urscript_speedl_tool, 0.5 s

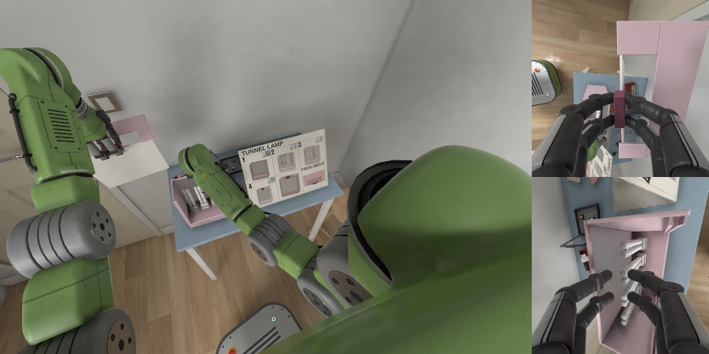R -234 670 502, -14 91 38, 31 41 -86, 21, tips 19 -18 147, 18 18 147, -18 18 146, -18 -18 146. L -447 427 439, -12 96 23, -43 -26 87, 8, tips 18 10 146, 18 -14 146, -18 -13 146, -18 12 146. Base. Head -34 52. Camera 896, 0 79 61, 100 0 0

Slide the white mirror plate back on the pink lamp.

speedl(in_tool([0.120, 0.040, -0.188, -0.07, -0.03, 0.62]), a=5) # right
rq_move(213) # right
set_thumb([0.000, 0.000, 0.000]) # right
set_index([0.000, 0.000, 0.000]) # right
set_middle([0.000, 0.000, 0.000]) # right
set_ring([0.000, 0.000, 0.000]) # right
speedl(in_tool([-0.203, -0.095, -0.042, 0.25, 0.03, 0.13]), a=5) # left
rq_move(255) # left
set_thumb([0.000, 0.000, 0.000]) # left
set_index([0.000, 0.000, 0.000]) # left
set_middle([0.000, 0.000, 0.000]) # left
set_ring([0.000, 0.000, 0.000]) # left
set_base([0.000, 0.000, 0.000])
set_head([0.00, 0.00])
